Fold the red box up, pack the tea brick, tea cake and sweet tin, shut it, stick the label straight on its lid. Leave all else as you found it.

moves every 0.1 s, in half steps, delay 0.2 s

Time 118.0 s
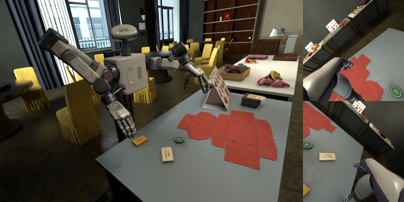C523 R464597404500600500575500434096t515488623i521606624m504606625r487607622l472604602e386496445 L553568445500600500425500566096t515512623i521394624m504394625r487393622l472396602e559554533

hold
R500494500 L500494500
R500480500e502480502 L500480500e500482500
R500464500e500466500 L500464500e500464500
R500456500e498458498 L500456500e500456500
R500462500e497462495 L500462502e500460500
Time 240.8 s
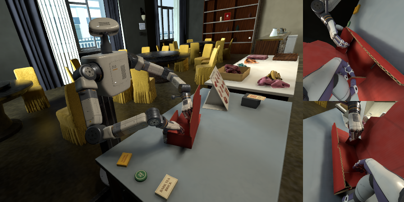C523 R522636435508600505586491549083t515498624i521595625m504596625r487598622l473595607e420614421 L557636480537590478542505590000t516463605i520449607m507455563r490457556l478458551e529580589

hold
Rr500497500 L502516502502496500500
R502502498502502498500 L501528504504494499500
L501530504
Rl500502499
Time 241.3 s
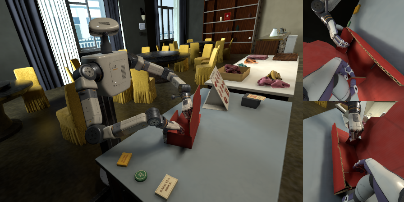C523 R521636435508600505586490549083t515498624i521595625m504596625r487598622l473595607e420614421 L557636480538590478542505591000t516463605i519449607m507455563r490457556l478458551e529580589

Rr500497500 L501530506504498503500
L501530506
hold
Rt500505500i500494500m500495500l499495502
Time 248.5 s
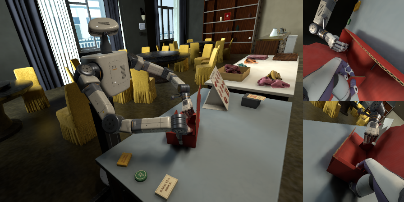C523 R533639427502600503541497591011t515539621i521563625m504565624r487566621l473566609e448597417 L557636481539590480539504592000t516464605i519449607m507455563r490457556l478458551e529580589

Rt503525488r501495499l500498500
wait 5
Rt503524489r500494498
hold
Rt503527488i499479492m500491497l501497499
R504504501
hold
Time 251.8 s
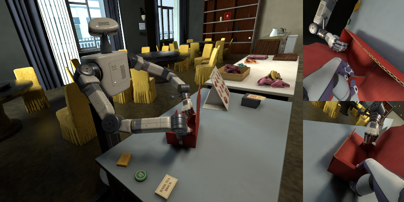C523 R533639426501600503541497591004t514540622i520558624m504561623r488561620l473562609e447597417 L557636481539590480539504592000t516464605i519449607m507455563r490457556l478458551e529580589

R496506499498494465500t502509497i500494498m500501500l501498500
R498506500498498465500t502506498i500495498m500501500r500498499
R498506500498498465500t501505498m500502500l501499500
R498506500498498465500t501504499i501496499
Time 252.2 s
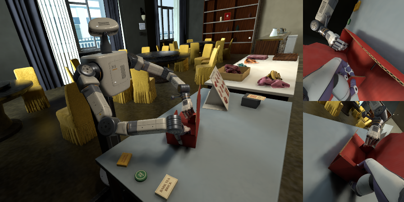C523 R533639426514599501537494593005t514540622i520559624m504561624r488561620l472562608e441601416 L558636481539590480539504592000t516464605i519449607m507455563r490457556l478458551e529580589

R496506497498498465500t501506499i500494499m500499500r500499500l500499500
R496506497496496465500i500495499
R498510498496496467500t501506499l500499500
R498514498495498471500
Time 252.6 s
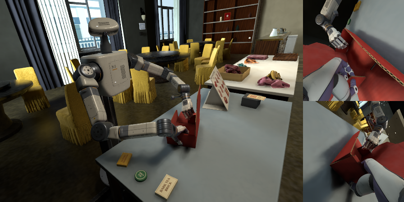C523 R532639427541591500532485594008t515538623i521560625m504563624r488561620l473562609e430607417 L558636481539590480539504592000t516464605i519449607m507455563r490457556l478458551e529580589

R500518498496498475500
R501524496496498479500t500506498
R499532496t500509497r500501501l500499500
R498542498
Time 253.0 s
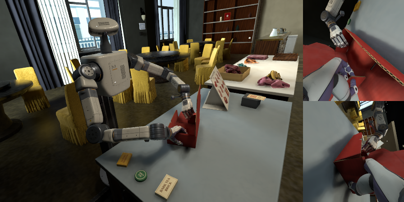C523 R533639427559580499526482595008t516537624i521559625m504562624r488561621l473563609e423612420 L558636481539590480539504592000t516464605i519449607m507455563r490457556l478458551e529580589

R498548498497496493500
R496552497r500499500
hold
Rt500509497
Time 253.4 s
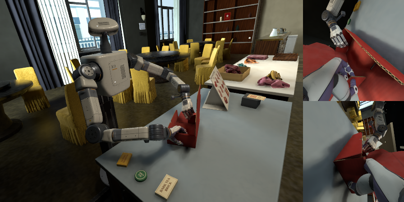C523 R533639427561579498526481595008t517537624i521558624m504561624r488562621l473563609e422612420 L558636481540590480539504592000t516463605i519449607m507455563r490457556l478458551e529580589

Rr500499500
R499550496
hold
Rr500499500
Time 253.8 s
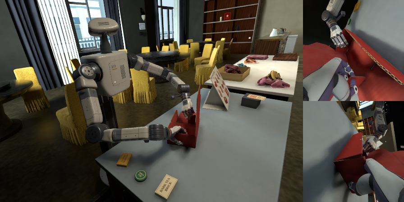C523 R533639427561580498527482595007t516537623i521557624m504561624r488561621l473563609e423612420 L558636481540590479539504592000t515463605i519449607m507455563r490457556l478458551e529580589

R499548496t501512496i500496499m500498500
R499534496t503524489i499489496m500495499r500497499l500498500
R498520498t505535480i499483492m500492497r500495498
R498516498t505535480i499482492l500497499
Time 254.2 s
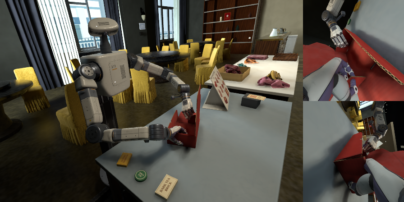C523 R533639427560580498527482595007t516537623i521558624m504561624r488561621l473563609e423612420 L558636481540590479539504592000t515463605i519449607m507455563r490457556l478458551e529580589

Rt505535480m500493497l500497499
Ri500482492
hold
hold
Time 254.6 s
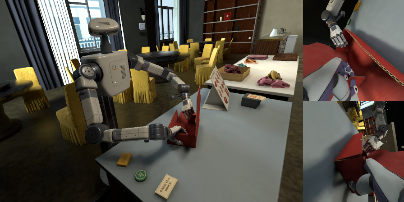C523 R533639427560580498526483595004t516539623i519557624m504559623r487560621l472562609e422612419 L558636481539590480539504592000t516464605i519449607m507455563r490457556l478458551e529580589

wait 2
R498526498t503529485i500486494m501496498r501497499
R498536498t502522491i500490496m500498499r500498499l500498500
R498546498t501517493i500492497m500499499
R498554498t501514495i499494498m500499500r500499500
R498556498t500512496i499495499m500501500
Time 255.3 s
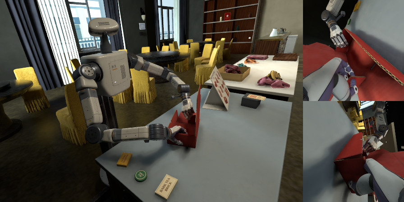C523 R533639427561579498526483595004t516539623i521557624m504559624r488560621l473562609e422612420 L558636481539590480539504592000t516463605i519449607m507455563r490457556l478458551e529580589

Rt500510497i499496499
Rt501509497i500497499m500501500
hold
Rt501508498i500498499
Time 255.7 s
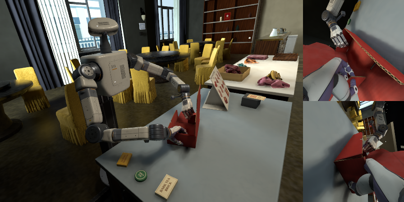C523 R533639427561580498527482595006t515537623i521557625m504560624r488560621l472562610e423612420 L558636481540590479539504592000t515463605i519449607m507455563r490457556l478458551e529580589

hold
Rt501507498m500501501
R499558496
R499560496
R499562496
Rt501507498
Ri500499500
hold
R499562496496496489500
hold
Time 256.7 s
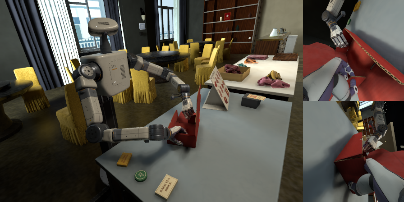C523 R533639427560580499527481594008t515537624i521557625m504561625r488560621l472562610e423612420 L558636481540590479539504592000t515463605i519449607m507455563r490457556l478458551e529580589

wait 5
R499554496t502516494i500493497m500497499r500498499
R499546496t504529486i499486494m500494497r500496499l500497499
R499538496t506537480i499482492m500492496r500495498
R499532496
R499530496m501493497
Ri499482492
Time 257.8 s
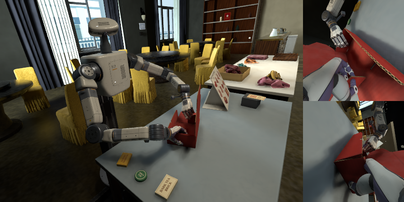C523 R533639427560580498527482595004t515538623i520556624m504558623r487559621l472562609e423612420 L558636481539590480539504592000t515463605i519449607m507455563r490457556l478458551e529580589

hold
Rt505536480
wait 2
L498522500t502488494i502511493
L498516500t500499500i500501500
L498510500t500502500i500498500
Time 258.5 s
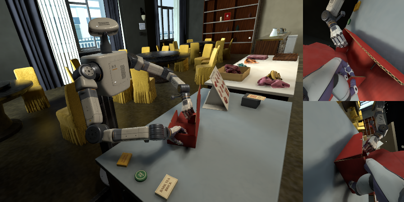C523 R533639427560580498527482595004t515538623i518556624m505558624r487559621l472562609e422612420 L558636481539590480539504592000t515463605i519449607m507455563r490457556l478458551e529580589

L498498498t500505501i499496500
L496468497t500511500i498485500m500500502r500501502l500501501
L494442499t500520503i497475500m500501508r500500504l501503503
L492428499t500514502i497480500m500502508r500501504l500501504
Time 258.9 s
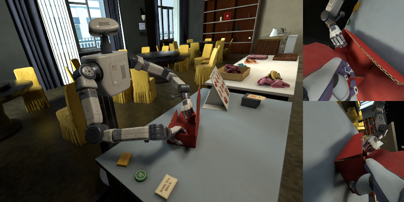C523 R533639427560580498526482595004t515539623i518557624m505558624r487559621l472562609e422612419 L557636482538590481539503592000t515466605i519447608m507455562r490457556l478458551e529580589

R500530500 L491428496500494502500t501507500m500501507r501503504l501501503
L482448485497482508500m500500505r500502504l501501505
L474470475494470511500t501500499r500502504
L469490470492464511500r500500502l500500504
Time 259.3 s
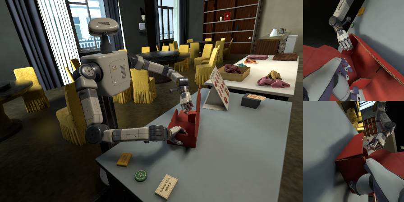C523 R532639426560580499526481595004t515539623i518557625m505558624r487559621l472561609e422612419 L555622482539590481538503592027t515482607i516424608m507457571r490459561l478460554e530575591

L471500468492464511500r500500502
L473506469492464511500
L473508469492462513500r500500502
L473508469492462511500
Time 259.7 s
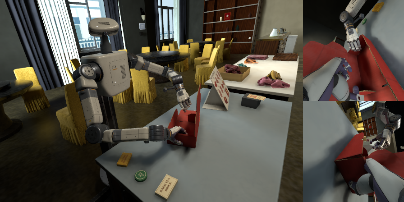C523 R532639426560580500526481595004t515539623i518557625m505558624r487559621l472561609e422612419 L548617477536592485515510598027t516482606i516424608m507457574r490460564l478461559e530579589

L473508469492462511500
L473508469492464511500
L473508469492464511500
L473508469492464511500e480538452
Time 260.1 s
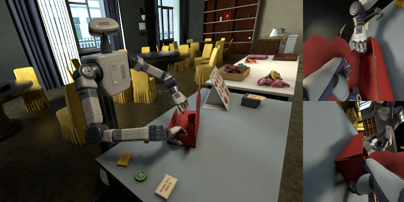C523 R532639426560580500526481595004t515539623i518557625m505558624r487559621l472561609e422612419 L542618471532594488486517598027t516482606i516424608m507457574r490460566l478461560e526588582

L473508469492464511500
L473508469494464511500
L471508468494462511500
L473508469492462511500
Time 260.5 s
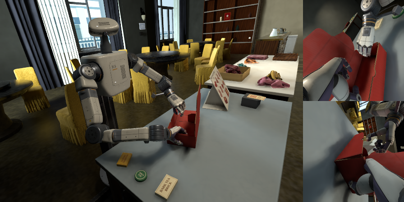C523 R532639426560580500525481595004t515539623i518557625m505558624r487559621l472561609e422612419 L535619465527596490459521589027t516482606i516424608m507457574r490460566l478461560e522597572

L473508471492464511500
L473510471492464511500
L475514469492464511500
L479532470494468511500e466522453
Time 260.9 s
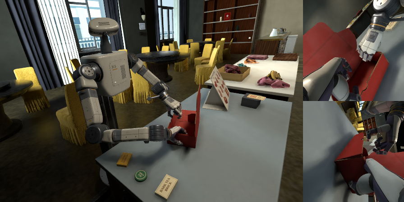C523 R532639426560580500525481595004t515539623i518557625m505558624r487559621l472561609e422612419 L528621459521597491435521573027t516482606i516424608m507457574r490460566l478461560e515604560

L487548473497474508500
L498556479497486504500
L511550486500496502500
L521530487
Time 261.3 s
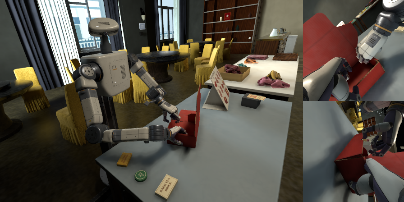C523 R532639426560580500525481595004t515539623i518557625m505558624r487559621l472561609e422612419 L523626453516598490418519555027t516482606i516424608m507457574r490460566l478461560e507610550

L522512490500500500500
L518504493
hold
hold
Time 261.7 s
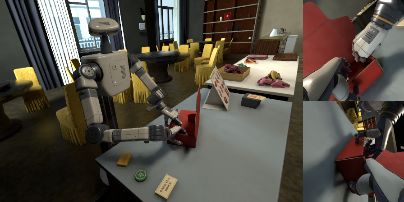C523 R532639426560580500526481595004t515539623i518557625m505558624r487559621l472561609e422612419 L525632451516598490417518553028t516483607i516424608m507457574r490460566l478461560e506611549

R502536502t505533482i502483492m500494497r501496499l501498500
R502542502t504526488i502487495m500497499r501497499
R502546502t502521491i501490496m499498499r501498499 Lt500498500
R499552504t501518493i498492497m499499500 Lt499498499
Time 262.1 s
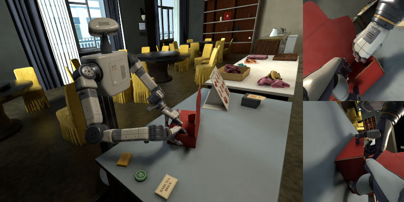C523 R533639426561579499526481595004t516539623i521557625m505558624r487559621l472561609e422612419 L526632451516598490417519553028t516484607i516424608m507457574r490460566l478461560e506611549

Rt501516494i499493497r500499500
Rt501514495i499494498m501500500
R502552502t501513496i500495498
Rt501512496 Lt499498499
Rt501511496i500496498m499500500
hold
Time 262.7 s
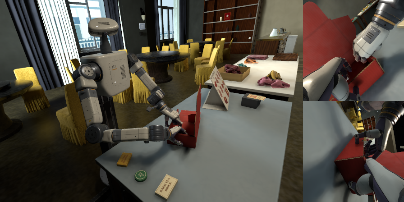C523 R533639426561579499526481595006t515537624i521557625m505559624r488559622l473561609e422612420 L526633451516598490417519553028t516483607i516424608m507457574r490460566l478461560e506611550

R500550502t501514495i499494498r500498499
R500540502t503526488i499488495m500496498r500497499
R500530502t505537480i499482492m501493497r500495498l500497499
R502520502i499482492
R502514502t505537480i499481492m501493497
R502512502t505537479
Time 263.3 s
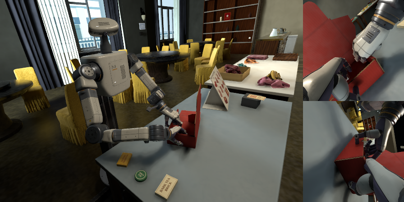C523 R533639426560580499526481595004t515538623i521557624m504558624r487559621l472560609e422612419 L526633451516598490417519553027t516483607i516424608m507457574r490460566l478461560e506611550

Lt500498499
R499514504
Ri493482491
hold
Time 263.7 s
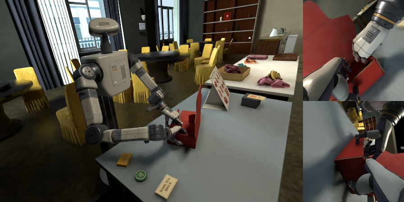C523 R533639426562579498526482595003t517538624i527556625m505557624r487558621l473560609e422612419 L526633451516598490417519553027t516483606i516424608m507457574r490460566l478461560e506611550

hold
R499524504t502534482i494483492m500495498l501498500
R499534506t502531484i495484492m500496498r501497499l502498500
R499542506t502529486i497486494l500498500
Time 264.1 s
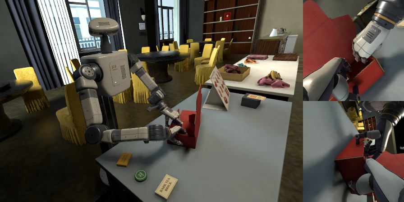C523 R533639426562578498526482595004t517538624i525556625m505557624r487558621l472559609e422612420 L526633451516598490417519553027t516482606i516424608m507457574r490460566l478461560e506611550

R501548504t502528486i500487494m499496498
R499552504t502527487m499497498r500497499
R499554504t502526488i499488495
R501554504 Lt500501500
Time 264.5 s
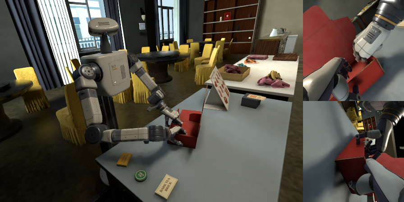C523 R533639426562579499526481595004t516538623i521557625m505558624r488558621l472559609e422612420 L526632451516598490417519553026t516481606i516424608m507457574r490460566l478461560e506611549

Rt503525489m501497499
hold
hold
hold
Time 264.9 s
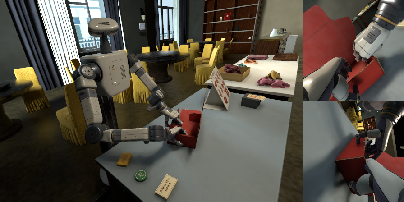C523 R532639426561579499526481595004t515538623i520557625m504558624r487558621l472559609e422612420 L526632451516598490417519553026t516482606i516424608m507457574r490460566l478461560e506611550

hold
R501546504493496493500 L501504518500506502500
R501538504489496494500t503521491i500490496m500498499r500498499 L500504543500512502500
R501530504487498496500t502518493i500491497 L507506564502516500500e518494580
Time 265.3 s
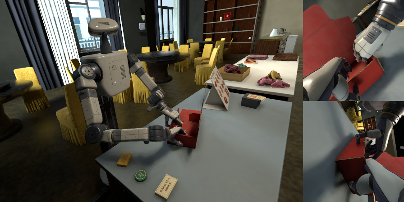C523 R532639426561579499526481595004t515539623i520557625m505558624r487558621l472559609e422612420 L526632451516598490417519553026t516482606i516424608m507457574r490460566l478461560e506611550

R501526504489498496500t502516494i500492497m500499499 L515506576502518500500e523486598
R500524502t502515495r501498500 L523508585500520500500e522476614
Rt502514495i500493498m500499500r501498500 L530508593500522502500
L534508595500524502500
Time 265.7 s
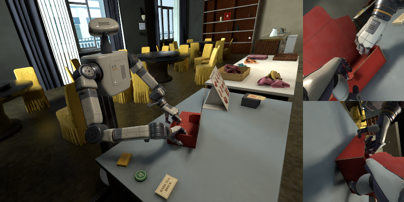C523 R533639426559580495526487596005t515539623i521558625m504559624r487559621l472560610e422611419 L527633464515598489423519561027t516482606i516424608m506456574r490460566l478461560e509610565

Rt501513496 L534510595500524500500
Ri499493497 L534510595500524500500
Rt501512495 L533508587502524502500m499501500
Rt501512495 L539504552500528502500
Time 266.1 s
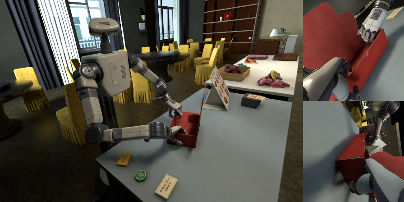C523 R533639426560580495525488596005t515539623i521558625m504560624r488559622l472560610e422611419 L533634484513598486435519574027t516482606i516424608m506456574r490460566l478461560e512601592

Rt501512496 L549500511500532500500
Rm500499499 L550500481500534500500
L546500468500536500500m501499500
L540498458500536500500t499501501
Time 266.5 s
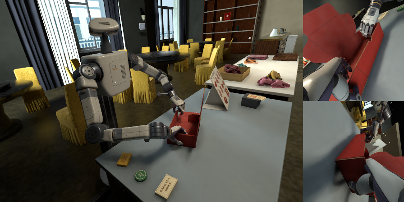C523 R533639426560580495525488596005t515539623i521558625m504560624r488559622l472560610e422611419 L541635496510598484451519585026t516482606i516424608m506457574r490460566l478461560e515587607

Rt501512496i500494498 L530498448500536500500
L517500440500538502500
Rr500498499 L503500438500538502500
L489500439500538500500t500499499
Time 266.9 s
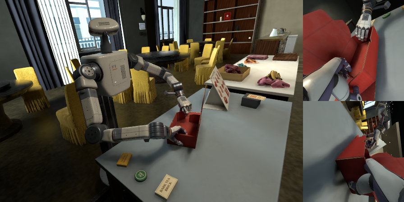C523 R532639426560580494526488596005t515538624i521558625m504559624r488558622l472559609e422611419 L549634488505598482476519595028t516483607i516424608m506456574r490460566l478461560e524581599

L474502442500538500500e520500443
L462504451500536500500
L456504460500534500500
L456504472500530500500
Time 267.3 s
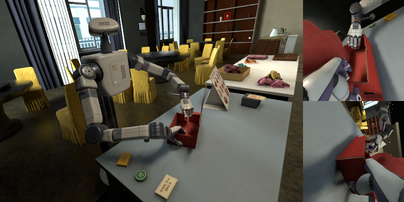C523 R532639426560580494525488596005t515538624i521558625m504559624r488558622l472559609e422611419 L546634476500598481503519598028t516483607i516424608m507456574r490460566l478461560e529581586

L460504483500524500500
L465504492500518500500
L472504495502512502500
L484504497
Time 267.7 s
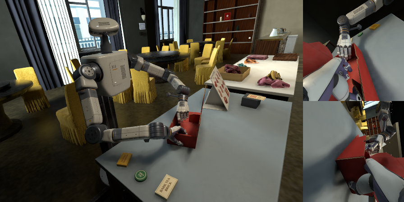C523 R532639426560580494525488596005t515538624i521558625m504559624r488558622l472559609e422611419 L537634469496598482524519595027t516482606i516424608m507456574r490460566l478461560e530582580

hold
L502502498500500500500
Lt501500500
hold
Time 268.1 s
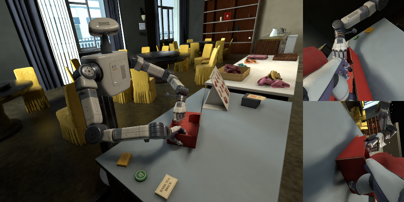C523 R533639426560580495525488596005t515538624i521558625m504559624r488558622l472559609e422611419 L532634469495598482529518594027t516482606i516424608m507456574r490460566l478461560e530583579

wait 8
L500502498
hold
L500502498
hold
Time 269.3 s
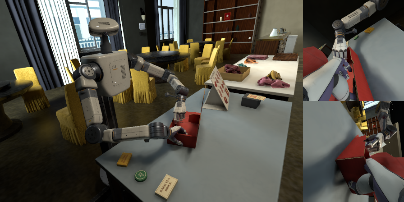C523 R533639426560580495525488596005t515538624i521558625m504559624r488559622l472559609e422611419 L533634469495598482530519594027t516482606i516424608m507456574r490460566l478461560e530583579

hold
hold
R498510500498500498500t500506498i500497499r500499500l500499500 L526500501500488500500t500501500
R498498498500500500500t500499500i500499500m500499500r500499500l500499500 L550500507500478500500
R500496498t500498500i500502500m500502500r500502500l500502500 L550498513500476500500
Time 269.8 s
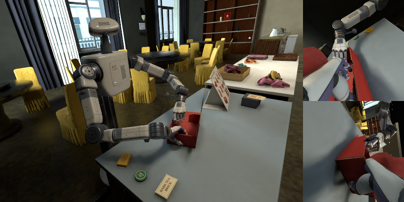C523 R533639426560580495525488596005t515538624i521558625m504559624r488559622l472559609e422611419 L532634469495598482530519594027t516482606i516424608m507456574r490460566l478461560e530583579

Rt500496500i500504500m500505500r500504500l501503500 L539498519500476500500
Rt500488500i500511500m500511501r500510499l500511500 L530498524500478500500
Rt500474500i500523500m500520501r500522500l501519500 L528500523500478500500t500499500
R502498502499502506500t500467500i500531500m500525502r500529500l499530498 L524502527500478500500
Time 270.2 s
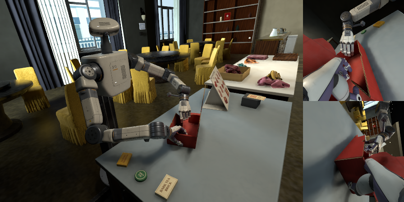C523 R532639426559581495525488596011t515535624i521561625m504561624r488561622l472561610e422611418 L542634472498598482514519597028t516483607i516424608m507456574r490460566l478461560e530582583

R502498502499504514500t500468500i500534499m500531501r500531501l496533493 L521502530500478500500
R501496504501504518500t500478500i500523499m500526500r500522500l500520494 L516502533500478500500e494488533
R501496506500504520500t500486499r500513499l501511495 L513496531500480500500
R501494506499506526500t500493498i500503499r500508499 L509466520500488500500
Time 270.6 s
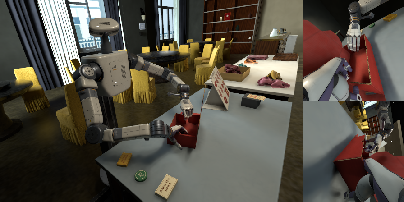C523 R532638426556583494527489596075t515502625i521594626m504590627r487591623l471593608e423610418 L547634477500598481498519598027t516482607i516424608m507456574r490460566l478461560e529580589

R501494506500508533500t500497499l500503498 L504436509
R503492509500508535500 L507424516502500498500
R503494509500508536500 L511432530504502501500
R503494509500510536500 L520460560504506501500
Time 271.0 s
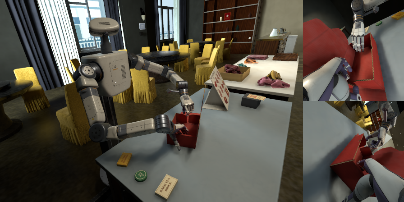C523 R532637427539592492533495594096t515488623i521605624m504606626r487606622l472602603e430607416 L549627482502598481488519598027t516482607i516424608m507456574r490460566l478461560e529576594

R504494509501510537500 L528488582506508501500
R504494509501508537500 L532506593508508501500
R503494509500508535500 L532508591508506501500
R501496504500504522500 L530510591508506501500
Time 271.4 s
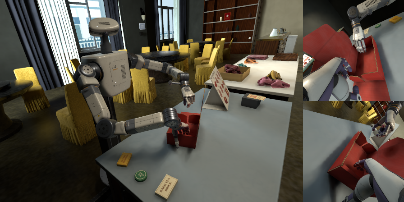C523 R531636429512599490539504592096t515488623i521606624m504606626r487607622l473602604e440601416 L553617494502599485491515598027t516482607i516424608m507456574r490460566l478461560e527569603

L529514589506508499500
L523534573506506499500
L517556552504504501500
R500502500 L510572526e496514499
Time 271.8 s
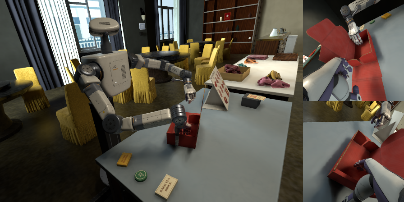C523 R531636430495599491541511591096t515488623i521606624m504606626r487607622l473602604e447597417 L560620513501599490496510599027t516482607i516424608m507456574r490460566l478461560e522565613

L504576511
L502550502502500500500
hold
L500500500
